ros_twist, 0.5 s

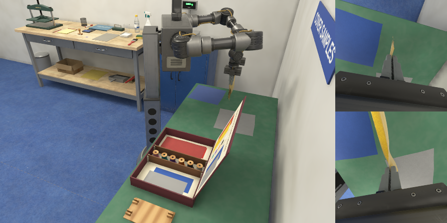R 438 -57 1002, 0 1 -100, 92 -40 0, 2. L 516 116 1001, 1 -1 -100, 92 -40 1, 2. Base. Camera -42 -1530 1752, 2 83 -56, 100 -2 0

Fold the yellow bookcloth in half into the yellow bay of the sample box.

right_twist: {linear: {x: -0.046, y: 0.003, z: 0.003}, angular: {x: -0.02, y: 0.01, z: -0.02}}
right_gripper: {position: 0.005}
left_twist: {linear: {x: -0.046, y: 0.001, z: 0.002}, angular: {x: 0.00, y: 0.01, z: -0.02}}
left_gripper: {position: 0.005}
cmd_vel: {linear: {x: 0.000, y: 0.000}, angular: {z: 0.000}}
